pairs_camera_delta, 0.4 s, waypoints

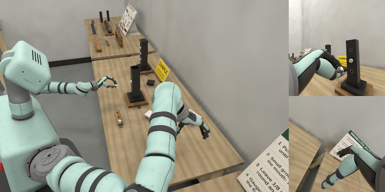R 158 134 671, 0 79 62, 100 2 -1, 81, tips 13 -10 103, 18 89 104, 3 90 105. L -186 -71 1214, 85 35 40, -20 91 -37, 10, tips 13 -27 104, 18 -49 105, 4 -50 105. Base. Camera 850, 1 -79 -61

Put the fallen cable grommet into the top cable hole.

R: position x=+0 y=+0 z=+0 thumb thumb_x=+0 thumb_y=+0 thumb_z=+0 | L: position x=+40 y=-36 z=-7 rotation rx=-2.2 ry=+6.1 rz=-20.9 grip=-10 thumb thumb_x=+1 thumb_y=-13 thumb_z=-5 index index_x=-1 index_y=+7 index_z=-2 middle middle_x=+0 middle_y=+5 middle_z=-2 | base forward=+0 left=+0 turn_left=+0.0
